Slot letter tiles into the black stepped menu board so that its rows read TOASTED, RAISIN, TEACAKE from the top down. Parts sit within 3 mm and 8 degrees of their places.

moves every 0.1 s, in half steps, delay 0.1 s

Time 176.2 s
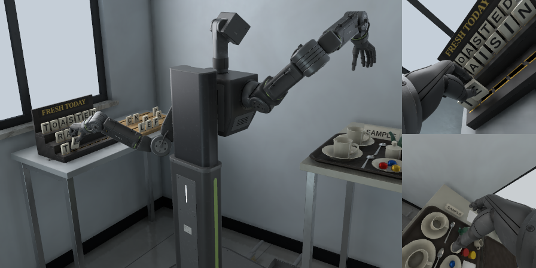C519 R651576658500600500570500571081t513490603i518589604m503590605r489590602l476588586e587556591 L350663718455588518570547446005t512471604i519453605m505452605r491464547l482465543e452665693

hold
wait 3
L500502504
L502502506
hold
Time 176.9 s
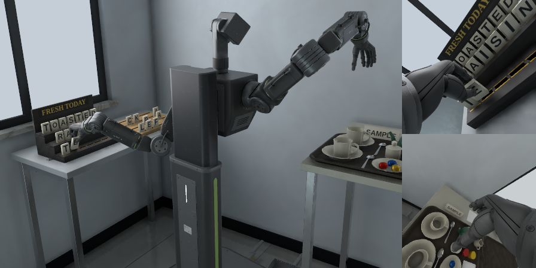C519 R651576658500600500570500571081t513490603i518589604m503590605r489590602l476588586e587556591 L349663718455588518570547446005t512471604i519453605m505452605r491464547l482465543e451665693

hold
L500500502
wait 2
L490500508500498500500
L484502513
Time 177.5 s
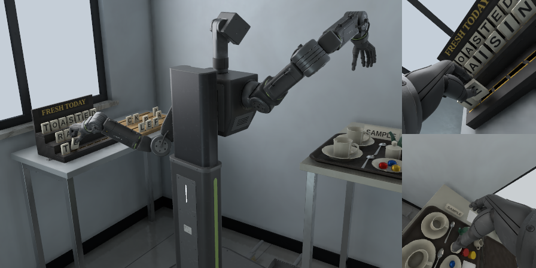C519 R651576658500600500570500571081t513490603i518589604m503590605r489590602l476588586e587556591 L350663718455588518570547446005t512471604i519453605m505452605r491464547l482465543e452665693

L488504512498496500500
L496508508
L504510504
L508510504
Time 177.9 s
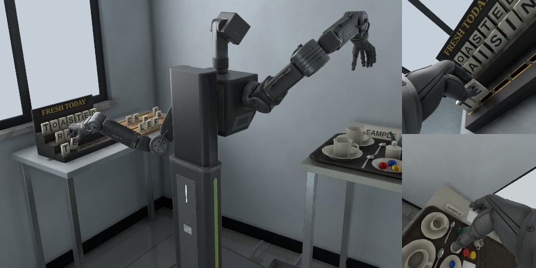C519 R651576658500600500570500571081t513490603i518589604m503590605r489590602l476588586e587556591 L348664720455588517571547447005t512471604i519453605m505452605r491464547l482465543e450665695

L510512502
L508512502502500498500
L500514502506502494500
L490514502510504490500
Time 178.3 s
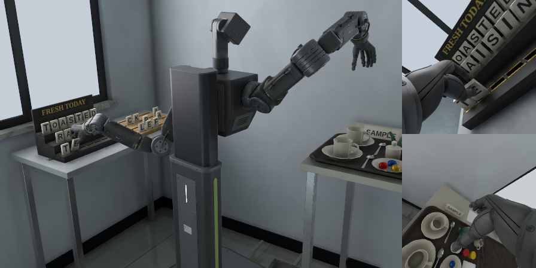C519 R651576658500600500570500571081t513490603i518589604m503590605r489590602l476588586e587556591 L349666720455588517571546447005t512471604i519453605m505453605r491464547l482465543e452666695

L482516501512506486500i499508497m500505498
L480514501514506486500
L484512503510504488500
hold
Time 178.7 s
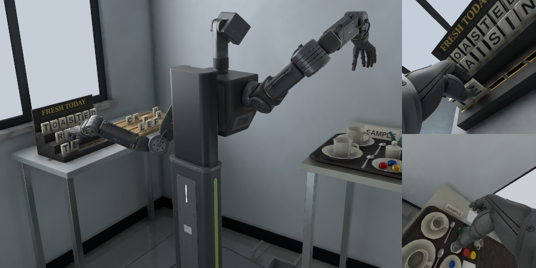C519 R651576658500600500570500571081t513490603i518589604m503590605r489590602l476588586e587556591 L347668720462589524573545448006t512470604i520453605m505452605r491464547l482465543e449664694

hold
L498502502
hold
hold
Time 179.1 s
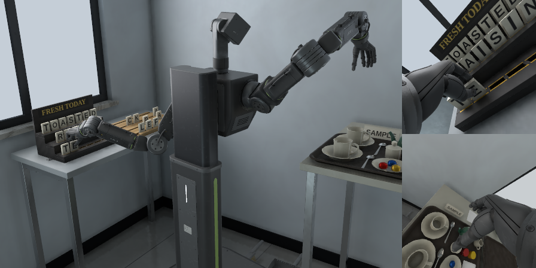C519 R651576658500600500570500571081t513490603i518589604m503590605r489590602l476588586e587556591 L346669720464590525574544448006t512470604i520452605m505452605r491464547l482465543e447663694

Lt501489496i498507497m500505498
Lt500496499i499502499m500502499
Lt500501500i500499500m500499500
L500500502t500501500m500499500
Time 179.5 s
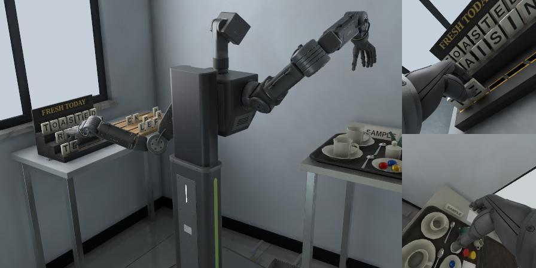C519 R651576658500600500570500571081t513490603i518589604m503590605r489590602l476588586e587556591 L346669720464590525574544448007t512471604i520452605m505451605r491464547l482465543e447663694

Lt500502500i500499500m500498500
L500496504t500502500i500498500m500498500
L504488508t500506500i500493500m500494500r500501501l500500501
L509476516t501505500r500502503l501502502e500504508
L523462533t501503500i500496500r500501505l500502504e506508512
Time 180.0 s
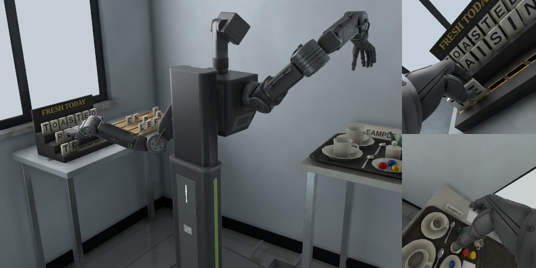C519 R651576658500600500570500571081t513490603i518589604m503590605r489590602l476588586e587556591 L346668720464590525574544448014t511474604i520448606m505448606r491464547l482465543e447663694

L540454555r500501504l500501503e513514520
L559460580e525524529
L573472600r500500502l500500501e537534539
L582486611l500500501e544538549
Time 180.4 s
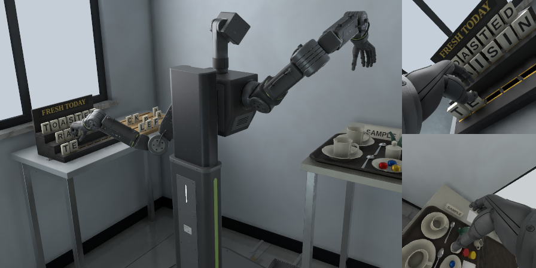C519 R651576658500600500570500571081t513490603i518589604m503590605r489590602l476588586e587556591 L352662727464590525574544448021t512477604i520444606m505444606r492466552l482467547e449665697

L586492615r500500502e548538554
L586496617r500500502l501500501e550536558
L586496617l501500501e552532562
L586496617502502502500r500500502l501500501e552528566
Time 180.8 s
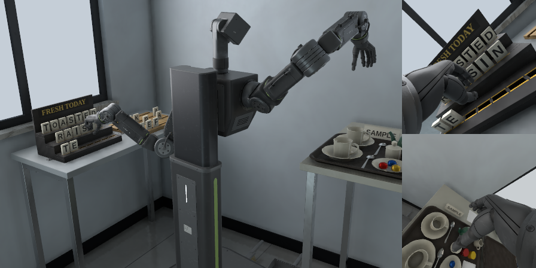C519 R651576658500600500570500571081t513490603i518589604m503590605r489590602l476588586e587556591 L365660745464590525574544449021t512477604i520444606m505444606r492466554l482467548e456671705

L586496617r500500501l500500501
L588498617l500500502
L588498617
L586498617
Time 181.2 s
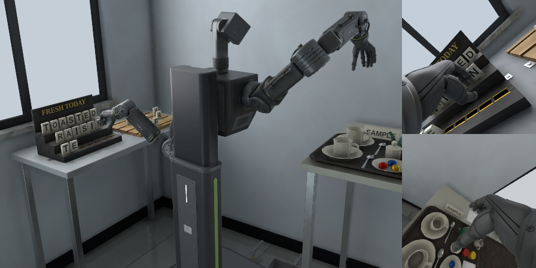C519 R651576658500600500570500571081t513490603i518589604m503590605r489590602l476588586e587556591 L379660763463589525573545448021t512477604i520444606m505444606r492466555l482467549e465676716

L584496617502502502500
L582496619
L578498621
L576498622502502502500
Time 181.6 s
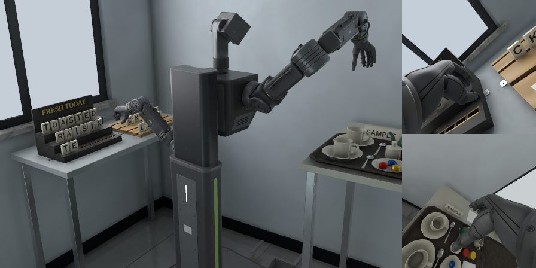C519 R651576658500600500570500571081t513490603i518589604m503590605r489590602l476588586e587556591 L392660782463589526573545448021t512477604i520444606m505444606r492466555l482467550e474677727

L574500624
L574498624
L574498624
L574498624
